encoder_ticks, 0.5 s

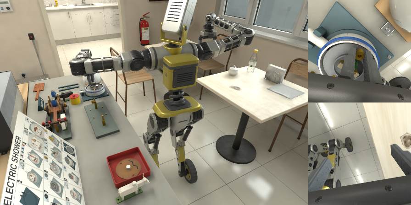R joints 32 103 -8 119 -68 105 -153, 287 -404 241, 0 0 -100, 0 -100 0, 110. L joints 16 90 -21 104 89 -85 49, 352 473 68, 0 0 -100, 58 -81 0, 16. Torso joints 390. Base. Camera -966 480 697, 79 -29 -54, -34 -94 -1
2408,3222,1953,3399,1274,3241,307,110,2231,3074,1804,3226,3060,1081,2607,16,390,0,0,2048

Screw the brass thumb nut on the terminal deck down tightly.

2406,3222,1955,3399,1274,3241,307,110,2230,3077,1801,3228,3059,1088,1945,0,390,0,0,2048
